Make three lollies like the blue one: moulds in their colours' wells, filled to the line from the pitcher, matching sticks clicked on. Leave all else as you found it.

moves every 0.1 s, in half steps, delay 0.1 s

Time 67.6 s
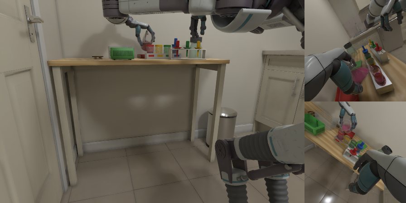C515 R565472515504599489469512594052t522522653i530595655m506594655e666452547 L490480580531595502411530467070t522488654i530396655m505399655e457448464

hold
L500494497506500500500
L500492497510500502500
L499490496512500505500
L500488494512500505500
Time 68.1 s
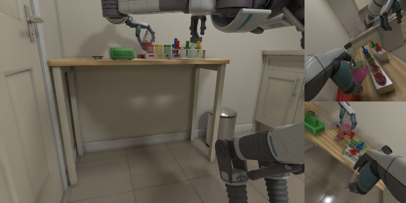C515 R565472515504599489469512594052t522522653i530595655m506594655e666452547 L490479580531595505410531468070t522488654i530396655m505399655e456448463

L500488494511500504500
L500490497511500504500
L502496499506500500500
L500498500
L500500500497500500500
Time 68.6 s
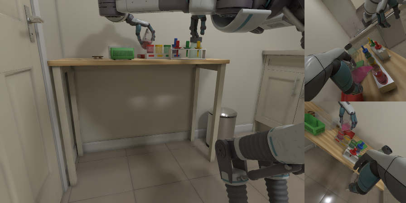C515 R565472515504599489469512594052t522522653i530595655m506594655e666452547 L490477580528595514409531471070t522488654i530396655m505399655e454448458

L498500501497500500500
L498502501493500498500
L498506501489500496500
L498508504486500496500
L500508506486500496500
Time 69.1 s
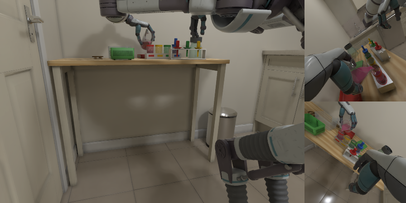C515 R565472515504599489469512594052t522522653i530595655m506594655e666452547 L490478580529595509410531469070t522488654i530396655m505399655e455448461

hold
hold
hold
hold
hold
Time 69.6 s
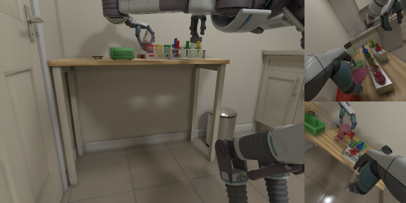C515 R565472515504599489469512594052t522522653i530595655m506594655e666452547 L490480580531595503411530467070t522488654i530396655m505399655e457448464

hold
hold
hold
hold
hold
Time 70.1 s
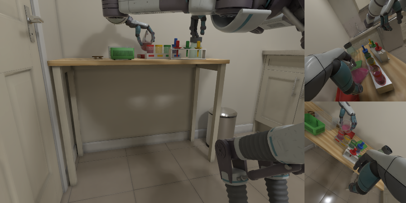C515 R565472515504599489469512594052t522522653i530595655m506594655e666452547 L490480580531595503411530467070t522488654i530396655m505399655e457448464

hold
hold
hold
hold
hold
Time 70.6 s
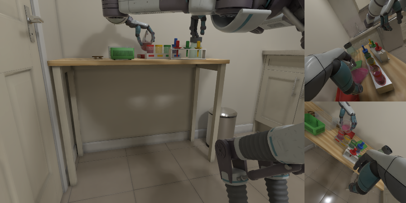C515 R565472515504599489469512594052t522522653i530595655m506594655e666452547 L490480580531595503411530467070t522488654i530396655m505399655e457448464

hold
hold
hold
hold
L521498506499500498500
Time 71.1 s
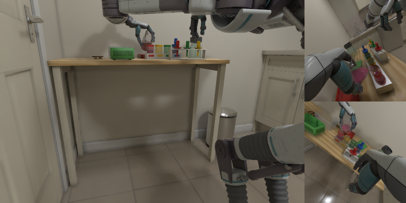C515 R565472515504599489469512594052t522522653i530595655m506594655e666452547 L490480580531595503411530467070t522488654i530396655m505399655e457448464

L539498511e505508509
L553498515499500498500
L553498515
L549500513499498498500
L540500510
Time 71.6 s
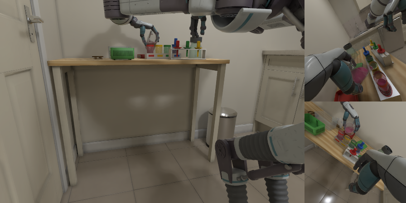C515 R565472515504599489469512594052t522522653i530595655m506594655e666452547 L499480583532595502411531467070t522488654i530396655m505399655e458449466

L525496505506500500500
L510492499513500502500
L502488496514500504500
L500488494514500504500
L500488494514500504500
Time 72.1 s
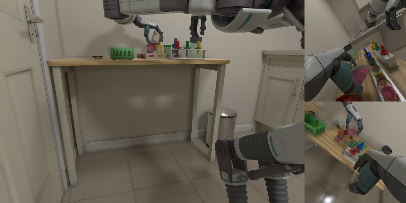C515 R565472515504599489469512594052t522522653i530595655m506594655e666452547 L505479584531595507411531468070t522488654i530396655m505399655e457448465

L500488494514500504500
L502488493514500504500
L502488493514500504500
L502492496510500502500
L500494497506500500500
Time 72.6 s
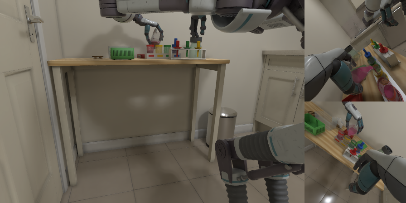C515 R565472515504599489469512594052t522522653i530595655m506594655e666452547 L505476583527594519410532471070t522488654i530396655m505399655e455448459

L500496500503500500500
L500496500503500500500
hold
L500498497501500502500
L500498497503500503500
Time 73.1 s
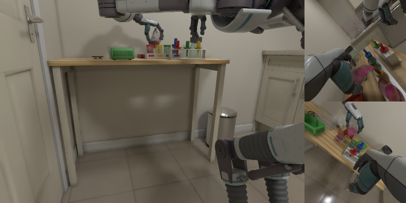C515 R565472515504599489469512594052t522522653i530595655m506594655e666452547 L505476583527594522409532473070t522488654i530396655m505399655e454448458

L500496497
L502496499503500500500
L502496499
hold
L500496500503500500500
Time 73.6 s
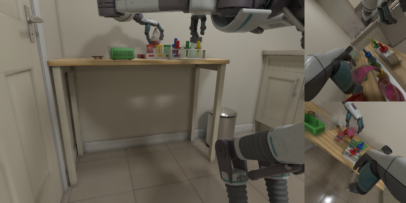C515 R565472515504599489469512594052t522522653i530595655m506594655e666452547 L505476583526594524409532473070t522488654i530396655m505399655e454448457

hold
hold
L499498498
hold
L502498499501500502500
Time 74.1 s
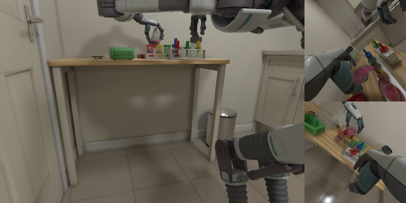C515 R565472515504599489469512594052t522522653i530595655m506594655e666452547 L505475583526593525409532474070t522488654i530396655m505399655e453448456

L500498500
L498502501496500498500
L498506504488500495500
L498508507485500495500
L500508506483500496500
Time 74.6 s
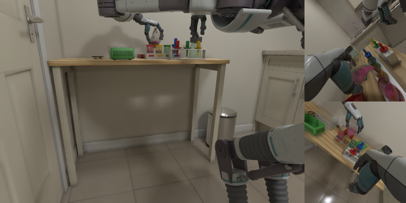C515 R565472515504599489469512594052t522522653i530595655m506594655e666452547 L505476583527594522409532472070t522488654i530396655m505399655e454448458

hold
L500500500
L499498498500500500500
hold
hold
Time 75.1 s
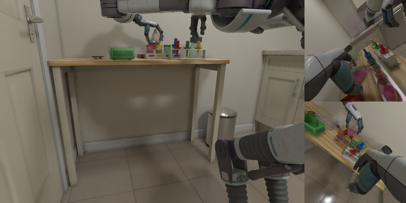C515 R565472515504599489469512594052t522522653i530595655m506594655e666452547 L505477583529595515410532470070t522488654i530396655m505399655e456448461

hold
hold
hold
hold
hold
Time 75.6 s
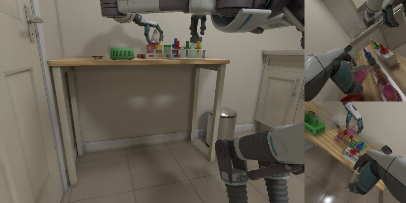C515 R565472515504599489469512594052t522522653i530595655m506594655e666452547 L505477583529595514410532470070t522488654i530396655m505399655e456448461

hold
hold
hold
hold
hold
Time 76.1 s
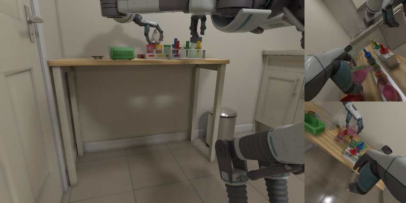C515 R565472515504599489469512594052t522522653i530595655m506594655e666452547 L505477583529595514410532470070t522488654i530396655m505399655e456448461

hold
hold
hold
hold
hold
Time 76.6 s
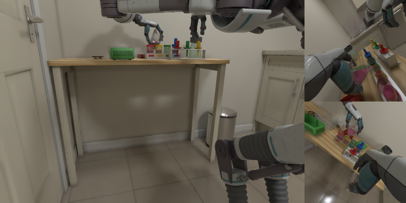C515 R565472515504599489469512594052t522522653i530595655m506594655e666452547 L505477583529595514410532470070t522488654i530396655m505399655e456448461

hold
L521498506
L539498511499500498500
L553498515497500500500e511504525
L551500516497500500500
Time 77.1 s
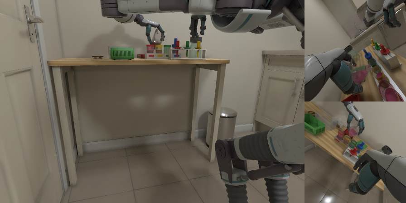C515 R565472515504599489469512594052t522522653i530595655m506594655e666452547 L509477584529595514410532470070t522488654i530396655m505399655e456448463

L550502515
L542500511
L525496505506500500500
L511492498510500502500
L500488494514500504500
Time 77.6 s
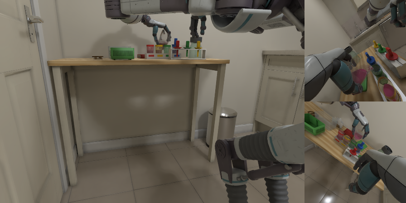C515 R565472515504599489469512594052t522522653i530595655m506594655e666452547 L520478588529595513410531470070t522488654i530396655m505399655e459448467

L502488493514500504500
L500490494514500504500
L502490493514500504500
L502488493515500505500
L502488493514500504500
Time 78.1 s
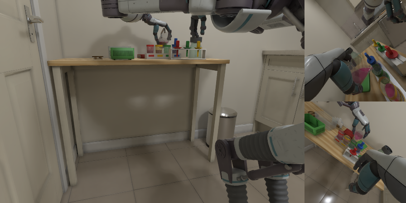C515 R565472515504599489469512594052t522522653i530595655m506594655e666452547 L520476587526593525409532474070t522488654i530396655m505399655e456448462

L500492494510500502500
L500496497506500500500
L502498499504500502500
hold
L500496497503500500500
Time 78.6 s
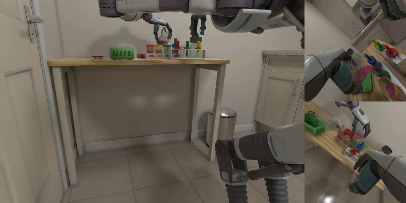C515 R565472515504599489469512594052t522522653i530595655m506594655e666452547 L521474586523592532408532476070t522488654i530396655m505399655e454448459

L499496498503500500500
L499496498504500502500
hold
L500498497503500500500
hold
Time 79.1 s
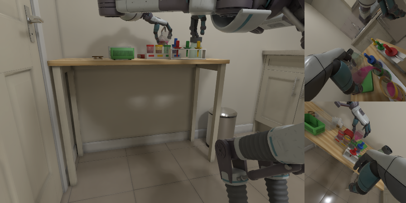C515 R565472515504599489469512594052t522522653i530595655m506594655e666452547 L520474586522591534408531477070t522488654i530396655m505399655e454448458

L500496497503500500500
L502496499
hold
L502498499501502502500
hold
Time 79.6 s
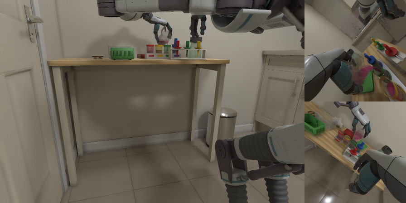C515 R565472515504599489469512594052t522522653i530595655m506594655e666452547 L521473586522591536408532477070t522488654i530396655m505399655e454448457

L502498499501500502500
hold
hold
L497502503495500497500
L497504505488500495500
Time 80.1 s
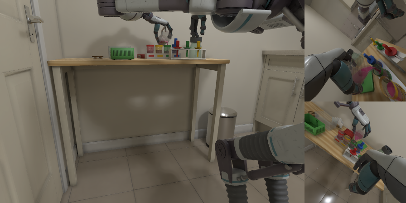C515 R565472515504599489469512594052t522522653i530595655m506594655e666452547 L521473585522591537408531478070t522488654i530396655m505399655e454448457

L497508508485500495500
L498508507486500496500
L500504503490500498500
hold
L500498500
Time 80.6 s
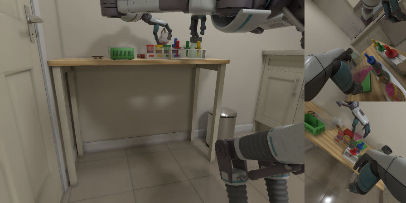C515 R565472515504599489469512594052t522522653i530595655m506594655e666452547 L520475586525593526409532475070t522488654i530396655m505399655e456447461

hold
hold
hold
hold
hold
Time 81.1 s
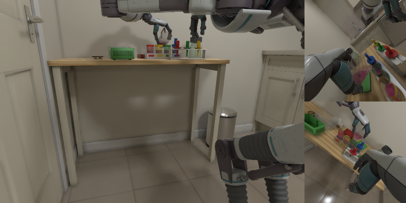C515 R565472515504599489469512594052t522522653i530595655m506594655e666452547 L520475587525593526409532474070t522488654i530396655m505399655e456447462

hold
hold
hold
hold
hold
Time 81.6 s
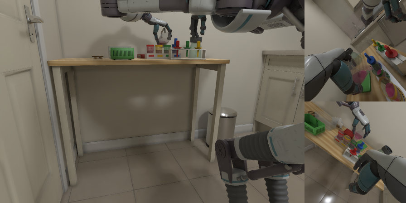C515 R565472515504599489469512594052t522522653i530595655m506594655e666452547 L520475586525593526409532474070t522488654i530396655m505399655e456447462

hold
hold
hold
hold
hold
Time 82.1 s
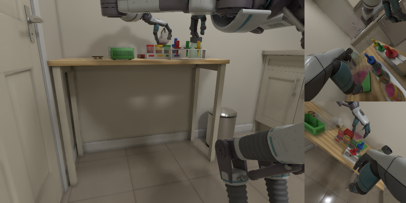C515 R565472515504599489469512594052t522522653i530595655m506594655e666452547 L520475586525593526409532474070t522488654i530396655m505399655e456447462

hold
hold
hold
hold
hold
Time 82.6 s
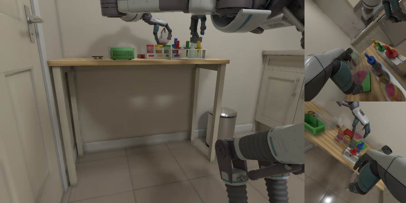C515 R565472515504599489469512594052t522522653i530595655m506594655e666452547 L520475586525593526409532474070t522488654i530396655m505399655e456447462

hold
hold
hold
hold
hold
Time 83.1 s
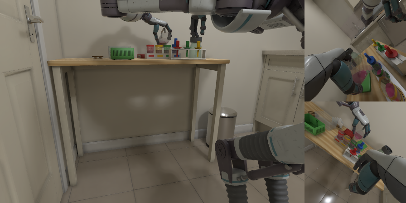C515 R565472515504599489469512594052t522522653i530595655m506594655e666452547 L520475586525593526409532474070t522488654i530396655m505399655e456447462

hold
hold
hold
L494472500500498497500
L484448500499494496500
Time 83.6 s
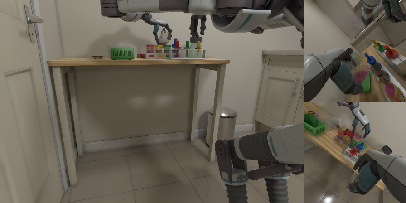C515 R565472515504599489469512594052t522522653i530595655m506594655e666452547 L520475586525593526409532474070t522488654i530396655m505399655e456447462

L459438501495486488500
L436452503490478482500
L420468503489472478500e488508474
L418484503487472476500
L418498503490472477500
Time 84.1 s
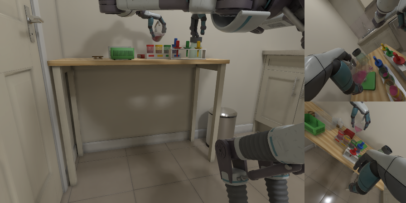C515 R565472515504599489469512594052t522522653i530595655m506594655e666452547 L509463587532591525418540460070t522488654i530396655m505399655e454445458

L420502503490472477500
L420502503489470478500
L420502503489470478500
L420506503489472478500
L419506501489472478500
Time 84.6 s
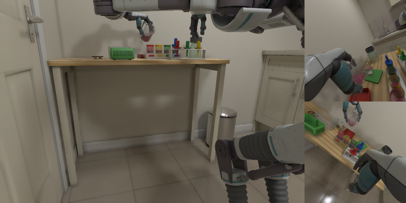C515 R565472515504599489469512594052t522522653i530595655m506594655e666452547 L489463588545586525441549436070t522488654i530396655m505399655e451448450

L420506503489472478500
L419504501489470478500
L419504501489470478500e493510480
L422504502492470478500e493512482
L422506502492472478500e496512483
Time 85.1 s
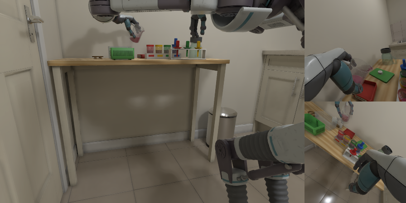C515 R565472515504599489469512594052t522522653i530595655m506594655e666452547 L468464589555579528470550419070t522488654i530396655m505399655e449450445

L421502500489472478500
L422506499489472478500
L422504502489470478500
L422506502489470478500
L422504502489470478500
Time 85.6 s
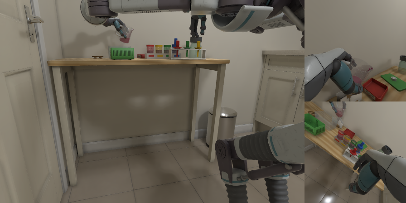C515 R565472515504599489469512594052t522522653i530595655m506594655e666452547 L448465590562570536501545411070t522488654i530396655m505399655e448451442

L422506502489472478500
L422504502490472479500
L423510500490472479500
L423518500489470478500
L423532500489470478500
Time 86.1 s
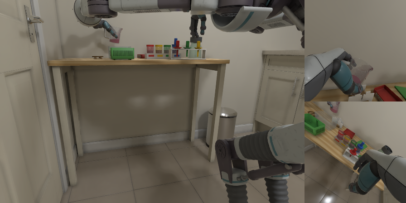C515 R565472515504599489469512594052t522522653i530595655m506594655e666452547 L428467592565561545532532411070t522488653i530396655m505399655e448451442

L428550502487472479500
L439574503490476482500
L456590501492482488500
L476588500498490494500
L490572498499496498500
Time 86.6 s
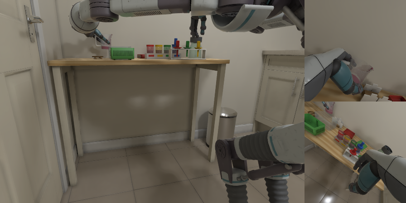C515 R565472515504599489469512594052t522522653i530595655m506594655e666452547 L411481593565554554555516418070t521487653i530396655m505399655e449455445

L499554498
L500538500
L501520502
hold
L502500499
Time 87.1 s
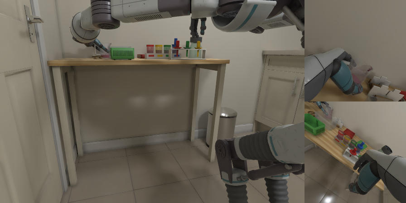C515 R565472515504599489469512594052t522522653i530595655m506594655e666452547 L409495593564554555557515419070t521487653i530396655m505399655e450460447

hold
hold
Rt500496501i499505501m500495497
Rt499486502i496516502m500479485
Rt500477501i494523500m501464462
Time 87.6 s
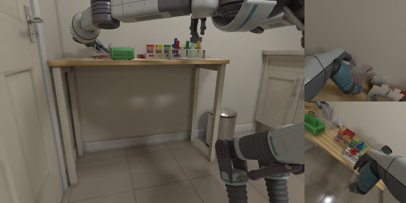C515 R565472515504599489469512594053t522520654i530596655m506592654e666452547 L409495592564554555557515419070t521487653i530396655m505399655e450460446

Rt501475499i493527497m502470451
Rt500479496m502485463
Rt500488497m501497479
Ri499503499m500500490
Rm500500495
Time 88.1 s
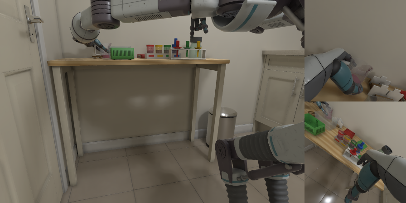C515 R565472515504599489469512594083t521488652i522628653m508554598e666452547 L409495592564554555557515419070t521487653i530396655m505399655e450460446

hold
hold
hold
hold
hold
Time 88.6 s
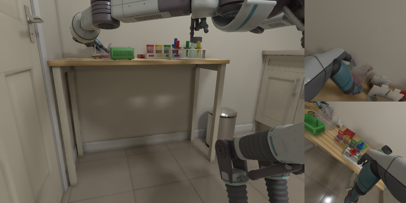C515 R565472515504599489469512594086t521486652i522630653m508554593e666452547 L410495592564554555557515419070t521487653i530396655m505399655e450460447

hold
hold
hold
hold
hold
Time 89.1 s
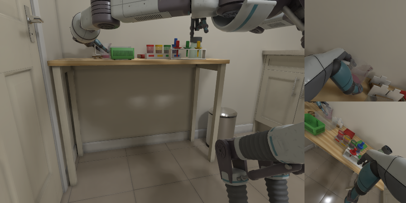C515 R565472515504599489469512594086t521486652i522630653m508554593e666452547 L410495592564554555557515419070t521487653i530396655m505399655e450460447

hold
hold
hold
hold
hold
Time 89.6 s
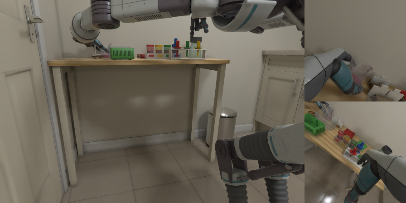C515 R565472515504599489469512594086t521486652i522630653m508554593e666452547 L410495592564554555557515419070t521487653i530396655m505399655e450460447

hold
hold
hold
hold
hold
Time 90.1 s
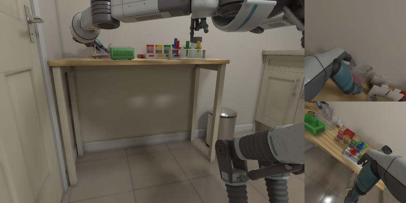C515 R565472515504599489469512594086t521486652i522630653m508554593e666452547 L410495592564554555557515419070t521487653i530396655m505399655e450460447

hold
hold
hold
R503500513500502500500t500507501i500492502e517482501 L498502501t503471496i500518498m501511498
R507500523501504502500t500510501i500488502e534456500 L500502503t501490500i500506500m500504500
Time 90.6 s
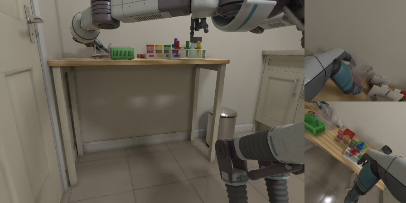C515 R565472515504599489469512594086t521486652i522630653m508554593e666452547 L410495592564554555557515419070t521487653i530396655m505399655e450460447

R511498531503504500500t500512501i500487501e540444497 Lt499500500i500499500m500499500
R511496531503504500500t500511500i500489500e544442496 L501502502t499500500
R509496532t500510500i500490500e542444493 L500502500t499500500i500499500m500499500
R509498532503504503500t500510500i500490500e539444490 Lm500499500
R508498530504504502500t500510500i500490500e537448491 L500500500t499502500i500498500m500497500
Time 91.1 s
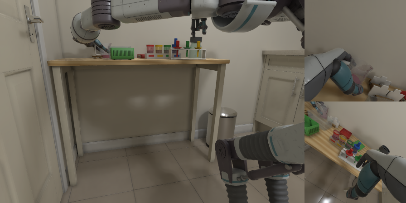C515 R567471522503599491472510595059t522503653i522611655m508554593e676439546 L409495593564554555557515419075t522490654i530393655m505397655e450460447

R509498529504504502500t500511500i500490500e535446488 L500498500t499506500i500494500m500492500
R508498530t500511500i500490500e534446487 L500492500t500509500i500490500m500490500e498496501
R511498531504504502500t500511500i500489500e532450485 L500486500t500509500i500489500m500490500e500500494
R511498531t500510500i501489500e526472491 L500470500i500495500
R509496532504504502500t499509500i500495500e519488494 L498446501
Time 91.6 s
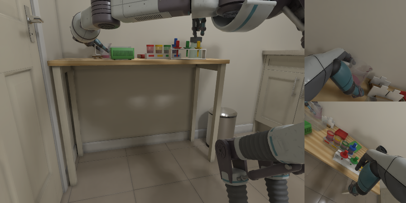C515 R569471530502600493475507597034t522520653i522594655m508554593e684426543 L410494593564554555557515419094t521499654i530383655m505386655e450460447

R509498532t500508500i501496500 L500420500i500502500
R509498529504504502500t500499500i500497500 L502402499t500499500
R509500529t501503499i501491499m500500498 L502396490
R509498529503504500500t500501500i500498500m500501500 L504402478
R508498530503504500500t500502500i500499500 L507440447
